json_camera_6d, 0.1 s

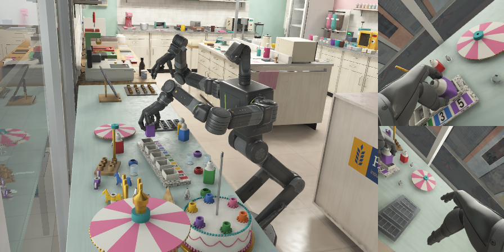R -148 -286 2061, -4 94 35, -91 11 -41, 96, tips 15 -12 123, 23 106 124, 6 106 125, -10 40 66, -21 39 60. L -189 7 1733, -4 94 35, 96 -6 28, 39, tips 15 -20 124, 24 -73 125, 6 -74 125, -10 -42 56, -22 -42 51. Base. Camera 724, 5 -94 -35
{"right": {"position": [-0.148, -0.286, 2.061], "rotation": [0.423, 0.331, -0.844, -0.905, 0.108, -0.411], "gripper": 0.096, "thumb": [0.015, -0.012, 0.123], "index": [0.023, 0.106, 0.124], "middle": [0.006, 0.106, 0.125], "ring": [-0.010, 0.040, 0.066], "little": [-0.021, 0.039, 0.060]}, "left": {"position": [-0.189, 0.007, 1.733], "rotation": [-0.284, -0.343, 0.895, 0.958, -0.064, 0.279], "gripper": 0.039, "thumb": [0.015, -0.020, 0.124], "index": [0.024, -0.073, 0.125], "middle": [0.006, -0.074, 0.125], "ring": [-0.010, -0.042, 0.056], "little": [-0.022, -0.042, 0.051]}, "base": [0.000, 0.000, 0.000]}

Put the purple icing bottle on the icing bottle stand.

{"right": {"position": [-0.147, -0.286, 2.061], "rotation": [0.423, 0.331, -0.843, -0.905, 0.107, -0.412], "gripper": 0.096, "thumb": [0.015, -0.012, 0.123], "index": [0.023, 0.106, 0.124], "middle": [0.005, 0.106, 0.125], "ring": [-0.010, 0.040, 0.066], "little": [-0.021, 0.039, 0.060]}, "left": {"position": [-0.204, 0.015, 1.734], "rotation": [-0.374, -0.331, 0.866, 0.926, -0.091, 0.366], "gripper": 0.024, "thumb": [0.016, -0.034, 0.121], "index": [0.023, -0.066, 0.124], "middle": [0.006, -0.067, 0.123], "ring": [-0.011, -0.042, 0.056], "little": [-0.021, -0.042, 0.051]}, "base": [0.000, 0.000, 0.000]}
